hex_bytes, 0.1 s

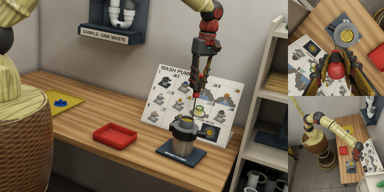R 256 372 1169, 0 100 0, -93 0 -36, 30. Base. Camera 666, 4 36 93, 99 -11 0

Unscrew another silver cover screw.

8008008007FB801541D74800800800
